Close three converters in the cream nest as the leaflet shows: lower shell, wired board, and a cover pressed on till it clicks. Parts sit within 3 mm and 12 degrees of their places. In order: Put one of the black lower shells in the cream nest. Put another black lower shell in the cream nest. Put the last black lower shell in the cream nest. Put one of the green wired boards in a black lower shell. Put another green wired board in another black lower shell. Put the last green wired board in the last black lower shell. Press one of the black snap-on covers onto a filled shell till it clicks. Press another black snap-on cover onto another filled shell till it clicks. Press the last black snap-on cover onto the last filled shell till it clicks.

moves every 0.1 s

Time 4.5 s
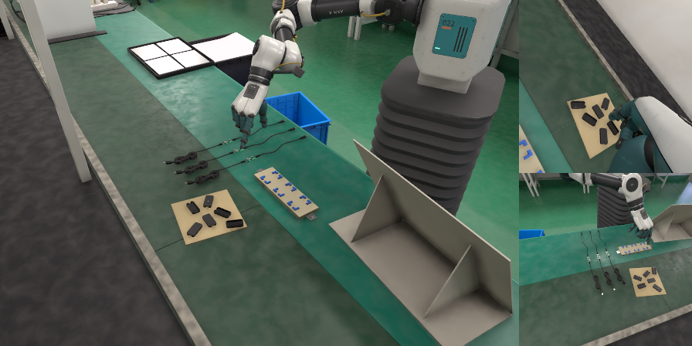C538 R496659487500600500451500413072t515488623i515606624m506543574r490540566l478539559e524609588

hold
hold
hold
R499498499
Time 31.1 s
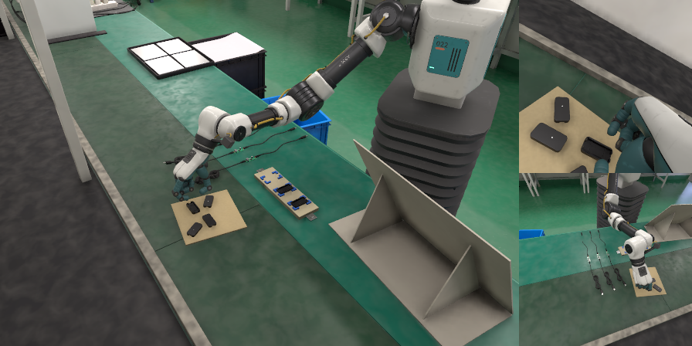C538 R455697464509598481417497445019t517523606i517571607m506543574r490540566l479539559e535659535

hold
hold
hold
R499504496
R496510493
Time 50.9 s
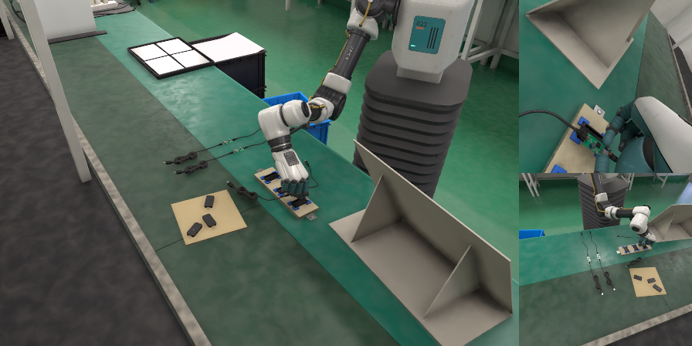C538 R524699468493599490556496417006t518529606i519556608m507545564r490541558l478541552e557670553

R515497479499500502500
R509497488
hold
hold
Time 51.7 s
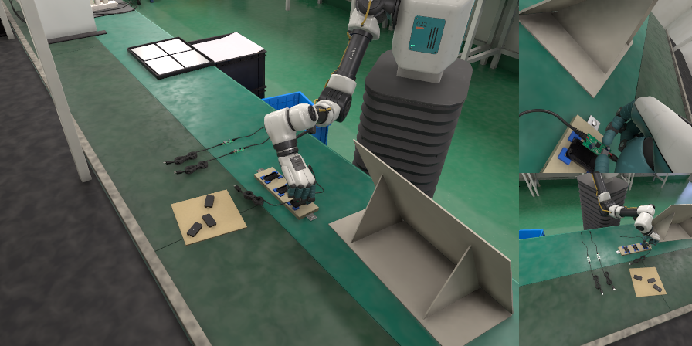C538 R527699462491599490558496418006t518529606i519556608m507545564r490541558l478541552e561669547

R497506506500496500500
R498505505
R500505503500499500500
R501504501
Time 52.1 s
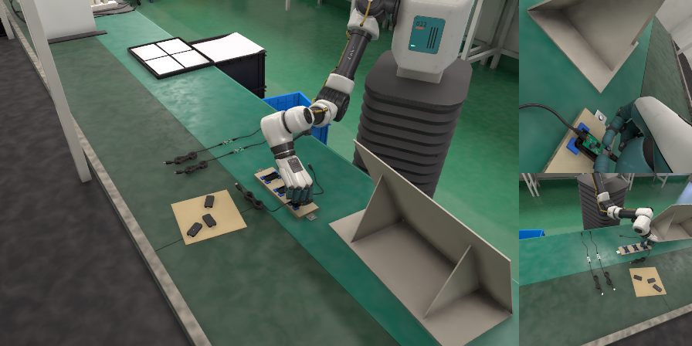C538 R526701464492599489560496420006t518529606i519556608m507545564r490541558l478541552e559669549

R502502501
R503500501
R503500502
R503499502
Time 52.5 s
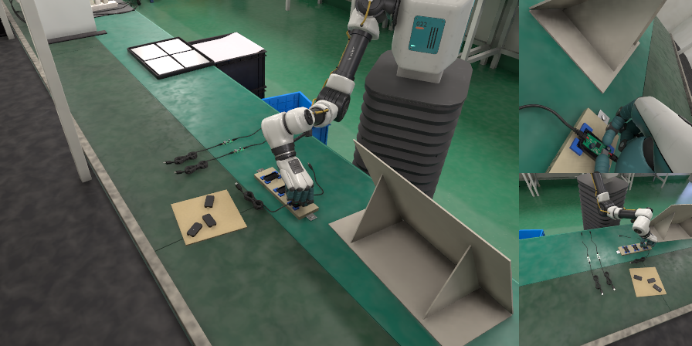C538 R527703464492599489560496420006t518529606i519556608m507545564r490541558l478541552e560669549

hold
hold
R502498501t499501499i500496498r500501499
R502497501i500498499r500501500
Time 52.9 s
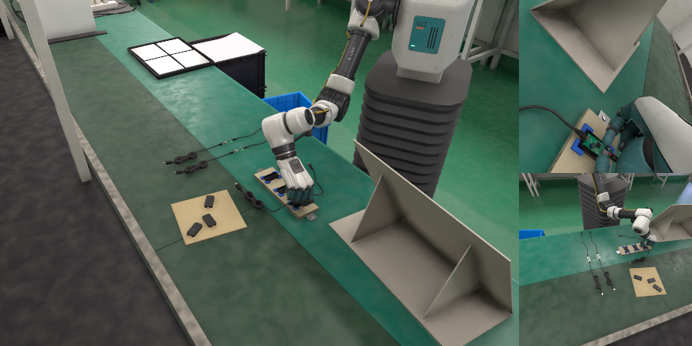C538 R527702464492599489560496420006t517529606i519556608m507545564r490542557l478541552e560670550

Rt500499500i500501500r500499500
R501496500t500497501i500503500r500499500
R501495500t500494500i500505500
R501493500t500497500i499510500m500499504r500500503l500499502
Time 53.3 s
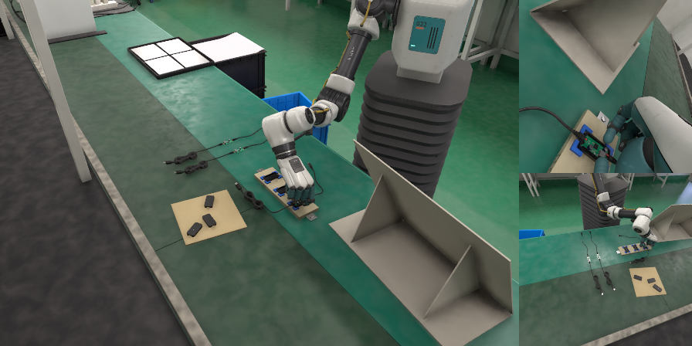C538 R527702464492599489560496420013t517524607i519560608m507545564r490541558l478541552e560670549

R501490500t500501499m500500506r500499504l500500503
R501488500t500503500i499505499m500500506l500500503
Rm500499505r500500502l500500503
R501496501m500499504r500500502
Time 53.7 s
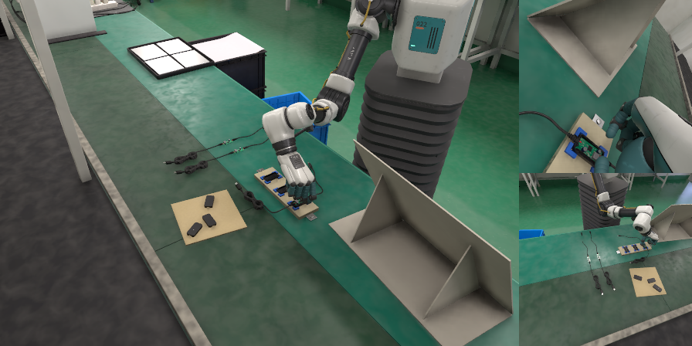C538 R527699464492599489560496420013t517527607i518567608m507544572r490540562l478541556e559669549

Rr500500502
Rr500500502l500500501
Rr500500502
R498495505t499496500i499504500r500500502
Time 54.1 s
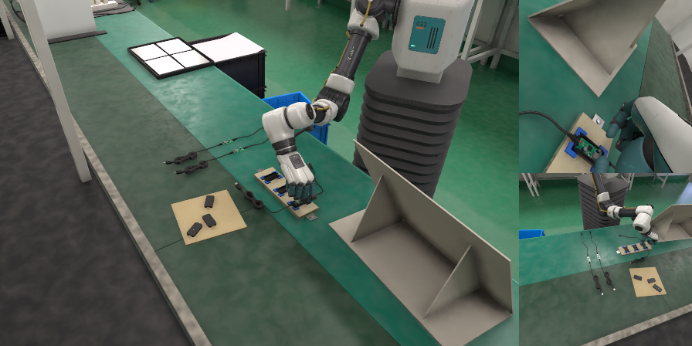C538 R527698464492599489560496420013t517527607i517567607m507543574r490540565l478541558e559669549

R492490514r500500502l501499501
R484486525t500497500
R478483533501500499500
R474484538501500498500l501499501
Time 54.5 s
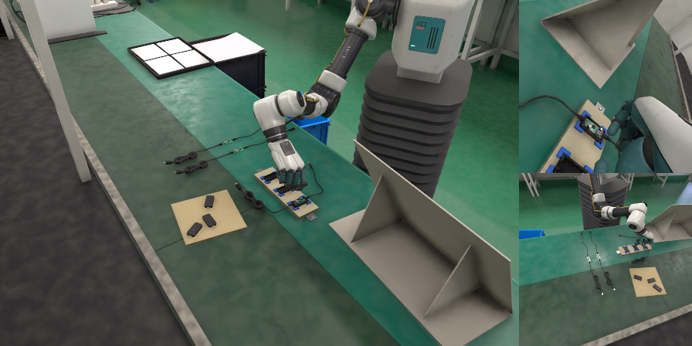C538 R520693475492599490560497420019t517523607i517571608m507544574r490540566l478540559e552670557

R470484542501501497500
R470487545502501497500
R469488547502501498500
R469492547502501498500
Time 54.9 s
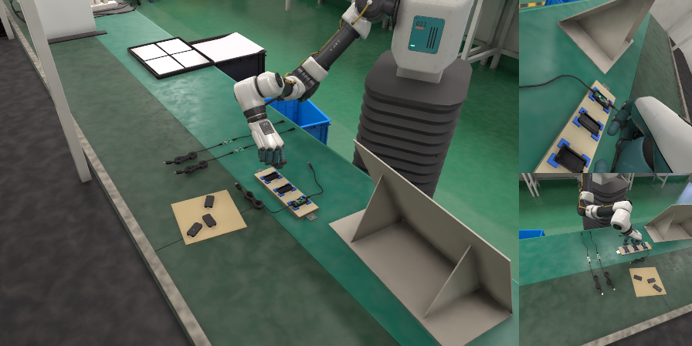C538 R508689491495600492559496419019t517523607i517571608m507543574r490540566l479539560e536665576

R468496546
R467500547501500498500
R468503546501500497500
R468507546502501497500
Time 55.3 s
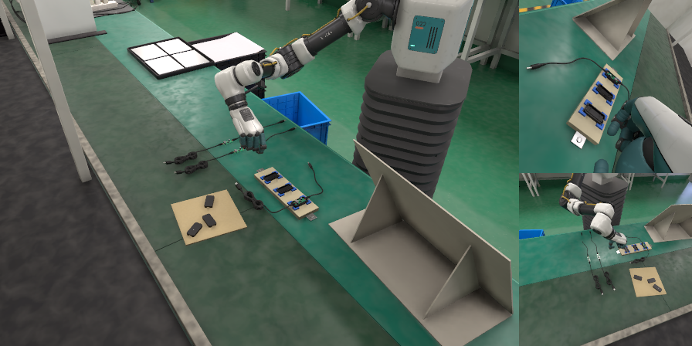C538 R494689511498600494558496419019t517523607i517571608m507544574r490540566l479539560e524652596

R469510546
R471512544501501499500
R475511538501501499500
R479511531501501499500
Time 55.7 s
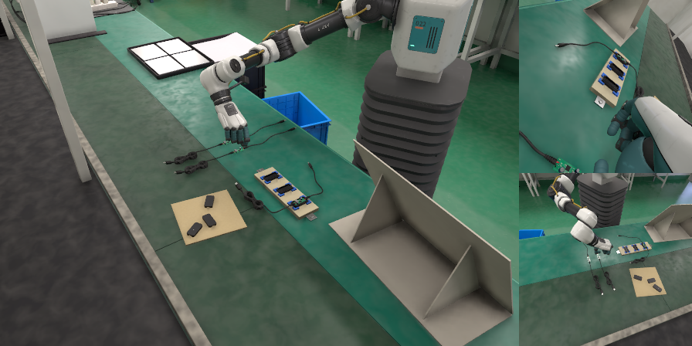C538 R482694528500600495557496418019t517523607i517571608m507543574r490540566l479539560e520642606

R484511525501500499500
R490508516501500499500
R496503507
hold
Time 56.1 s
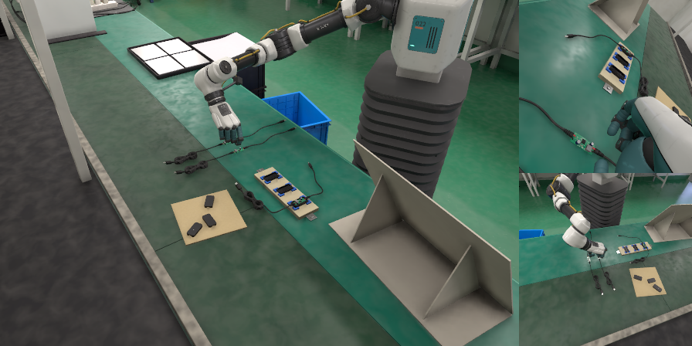C538 R477698535502600496557496418019t517523607i517571608m507544574r490540566l479539560e519641607

hold
hold
R505505499t500502500i500498500r500500499
R508513498501501500500t500504499i500496499m500500498r500500497l500500498
R509519498t500501500i500499500m499500500r500500499l500501500
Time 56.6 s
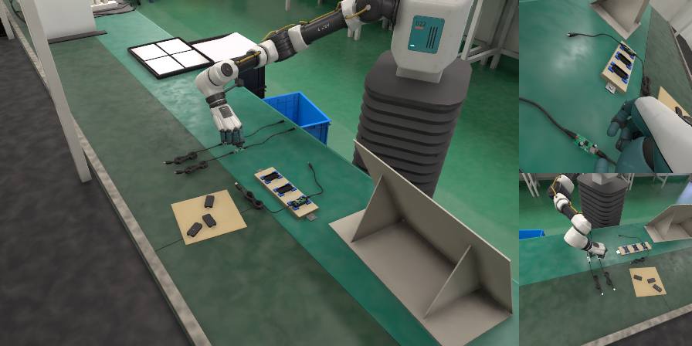C538 R478700535502600497557496418017t517524606i517570608m507544574r490540566l479539559e520643606

R506518498t500503499i500497499m500500499r500500499l500500499
R504515499t500499500i500501500m500500502r500500502l500500501
R502510500m500500501r500500501
R501504501i500501501
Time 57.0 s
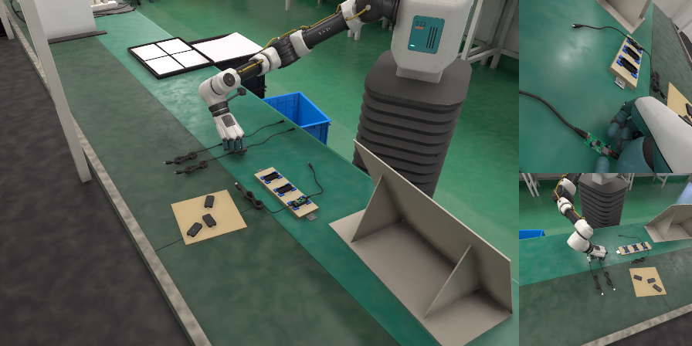C538 R479708534502600497556497417015t517526606i517569607m506543574r490540566l479539559e522647604

hold
Rt500499501
hold
Rt500499501
R502500500t500504501i500495500
R502501500
Ri501495500
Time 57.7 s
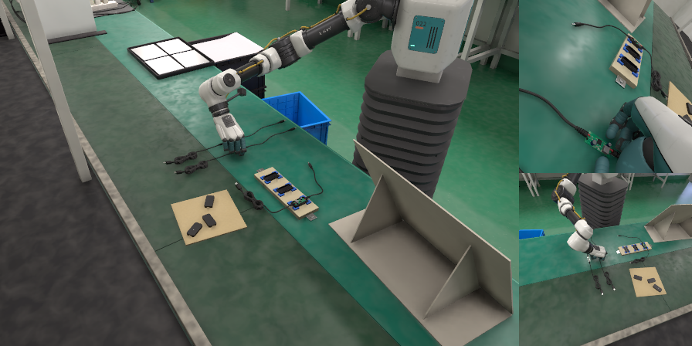C538 R479708534501600498556497417014t517526606i517566608m506543574r490540566l479539559e522647604

R502502500i501495500
Rt501503500i501495500
Rt500499500i500495500
Ri500495500
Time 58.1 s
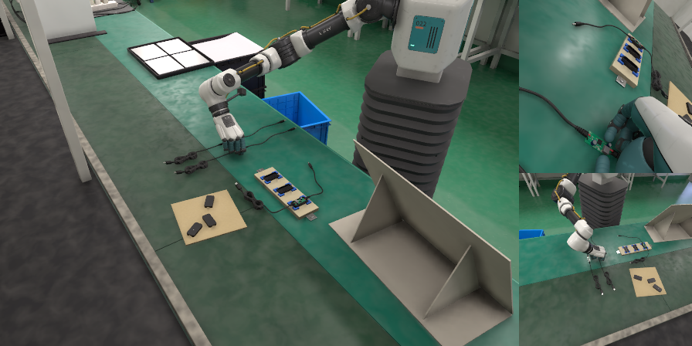C538 R479708535501600498556497417009t517528606i518561608m506543574r490540566l479539559e522647604

Ri500495500
hold
Ri500495500
hold
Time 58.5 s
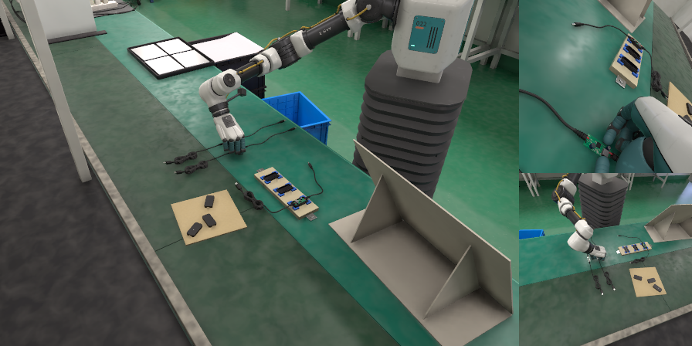C538 R479708534502600497556497417008t517526606i519557608m506543574r490540566l479539559e522647604

R501503501i500495500
R501503501i500499500
Rt500503500i500498499m500500499r500500499l500500499
R501502501t501504499i501497498m500500497r500500497l501500497
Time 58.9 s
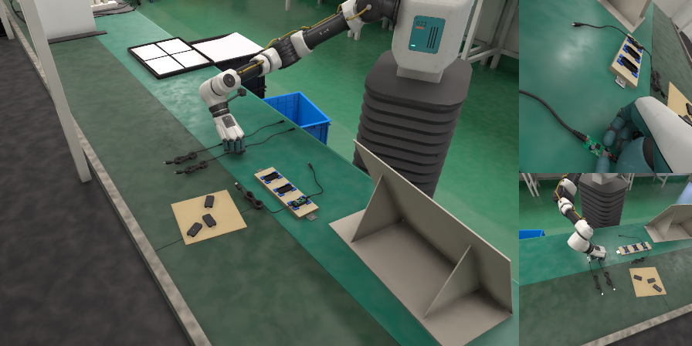C538 R479708534502600497556497417007t517527606i519555607m506543574r490540566l478539559e522648604

hold
Rm500500497r500500497l501501497
Rt500502499m500500497r500500497
Rm500500497r500500497l500500498
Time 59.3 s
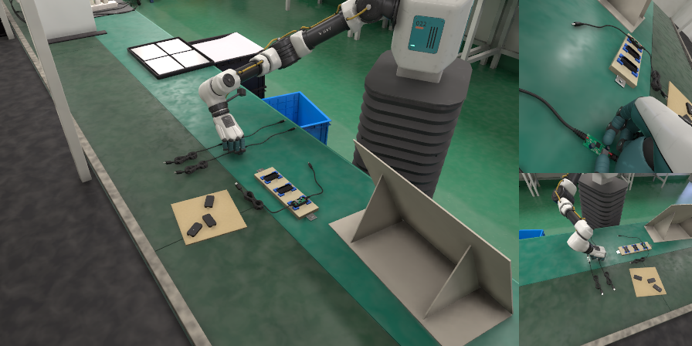C538 R479708534502600497556497417006t518529606i519556608m506543570r490540562l479540555e522648604

Rm500500497r500500497l500500498
hold
R501498500m500500497r500501498l500501498
R502497500
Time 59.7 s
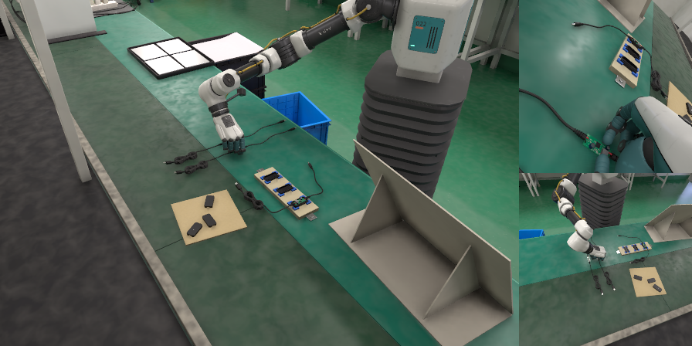C538 R479708534502600497556497417006t518529606i519556608m506543566r490540558l479541553e522647604

R502495500
R502492501m500501499r500502499
R503489500
R507487495
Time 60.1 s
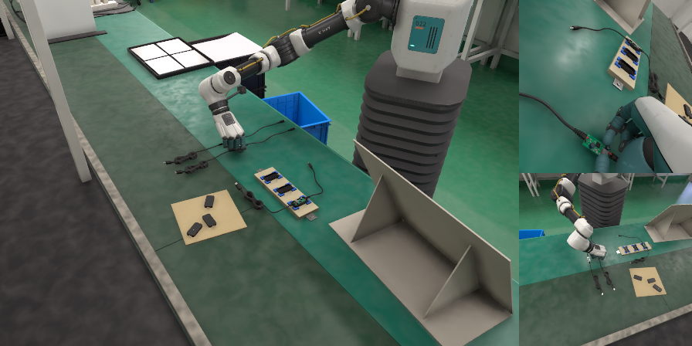C538 R480706534502600497556497417006t518529606i519556608m506544564r490542557l478541552e522646605

R513485488499500501500
R522485479499500502500
R530486473499500502500
R537489467498500502500
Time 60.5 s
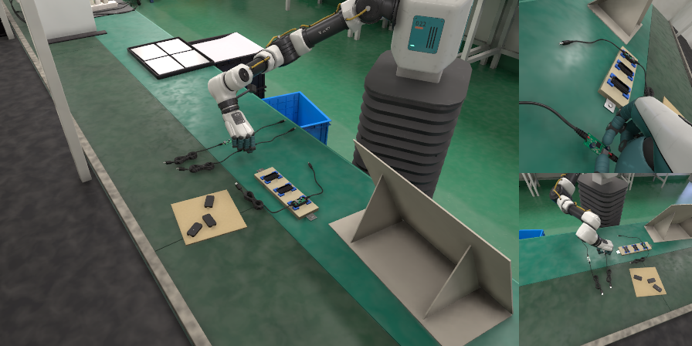C538 R489700525499600496556497417006t518529606i519556608m506544564r490542557l478541552e522647607

R540492466498500502500
R543495464498500502500
R542497463498500502500
R538498460498500503500
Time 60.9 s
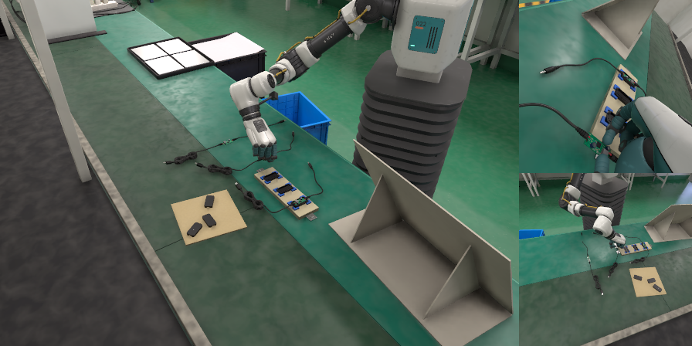C538 R506699510497600493556497417006t518529606i519556608m506544564r490542557l478541552e530658601

R535497457498500503500
R530497454498500503500
R523498452498500503500
R515498454
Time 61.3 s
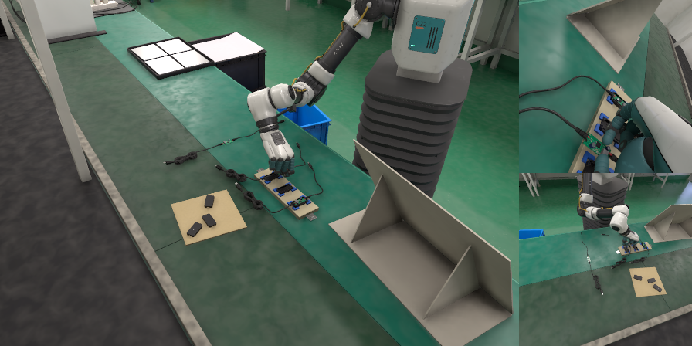C538 R516699490493599491556496417006t518529606i519556608m506544564r490542557l478541552e544671580

R510498458499500502500
R506497466499500502500
R504497475499500502500
R503497486
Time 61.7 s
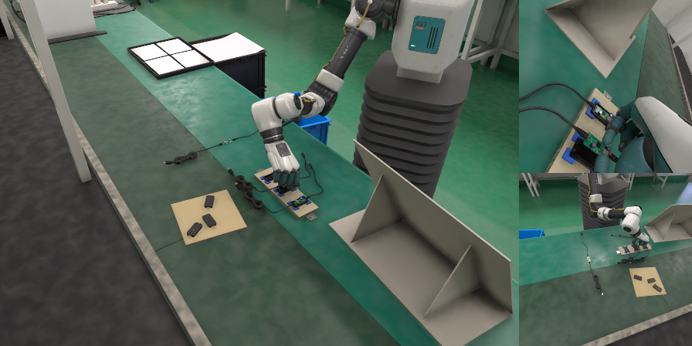C538 R518699477491599490556497418006t518529606i519556608m506544564r490542557l478541552e551671563

R502498495
hold
hold
hold
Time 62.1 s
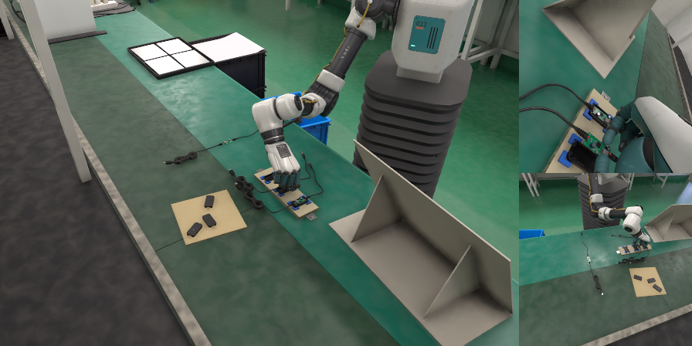C538 R518698476491599490556497417006t518529606i519556608m506544564r490542557l478541552e552671561

R498501503499498501500
R496503505499495502500
R495505506499495502500
R497504504499497501500
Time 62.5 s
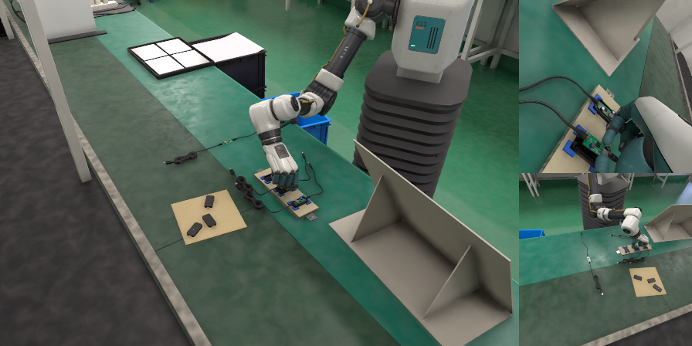C538 R517700478489599488561497421006t518529606i519556608m506544564r490542557l478541552e550671563

R499504502
R501503501500499500500
R502502501
R503501502
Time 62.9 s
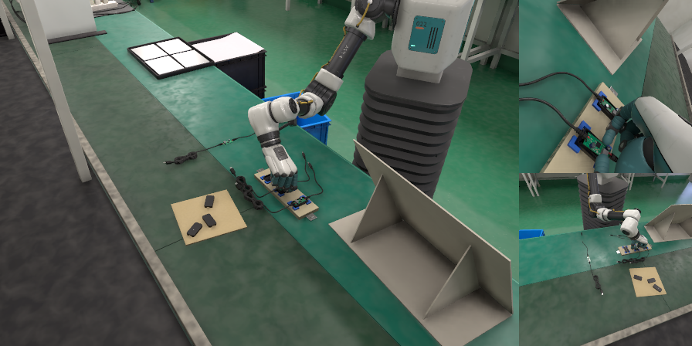C538 R516702478489599488562497421006t518529606i519556608m506544564r490542557l478541552e550671563

R504500502
R504499502
hold
hold
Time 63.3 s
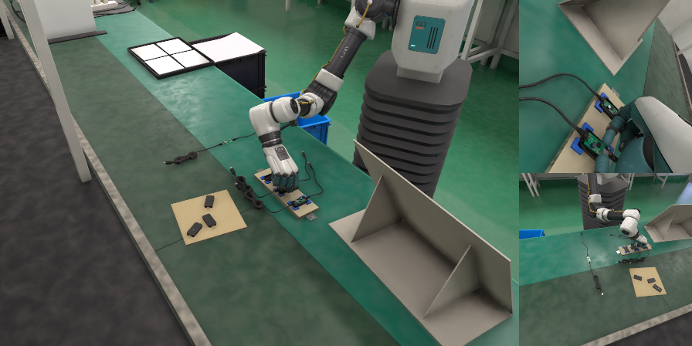C538 R517702479489599488562497421006t518529606i519556608m506544564r490542557l478541552e551672564

hold
R502498501t499501500i500497499
R502497501t501500500i500499500
Rt500498500i500502500
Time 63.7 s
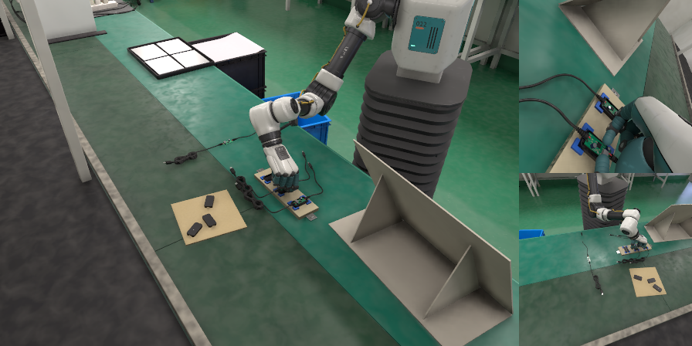C538 R517702479489599488562497421006t518529606i519556608m506544564r490542557l478541552e551672564

R501496500t500495500i500505500
R501495500t499494501i499511500m500499503r500500502l500500502
R500493500t500499500m500499506
R501491501t500503500m500500506r500497504l500498505
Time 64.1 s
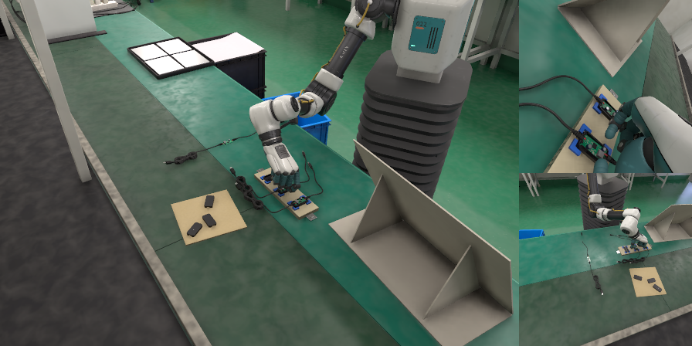C538 R517701479489599488562497421016t517524607i518566608m506543567r490542559l478541554e550671564

R501489500m500500506r500497504
R501491500m500500504r500498504l500500503
Rl501500502
Rm500500501r500500502
Rm500500501
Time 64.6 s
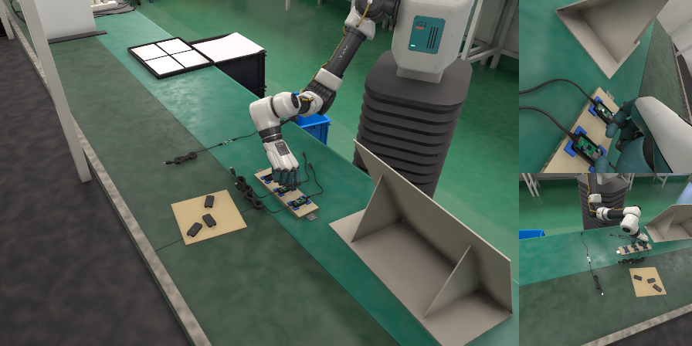C538 R517698479489599488562497421013t517527607i518567608m506543574r491539564l479539559e550671564

Rr500501501l500500501
R498495505t500495499i499504499r500501501
R492490514t500495500
R484486524501501499500
